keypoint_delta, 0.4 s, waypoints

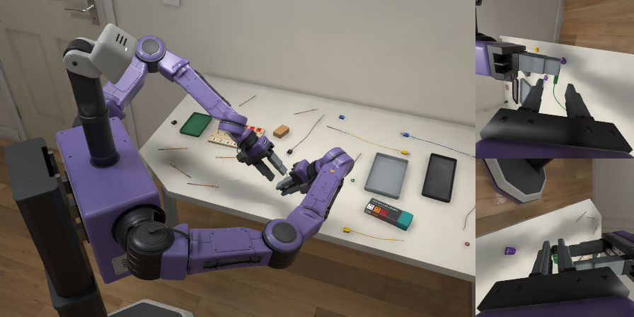R 138 978 1015, -66 71 27, -65 -71 27, 15. L 120 956 1061, 65 70 -28, -65 71 27, 44. Base. Camera 1078, 0 65 76, 100 0 0

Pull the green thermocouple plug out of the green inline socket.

R500500500490489504510511496 L524526490498501501499502501
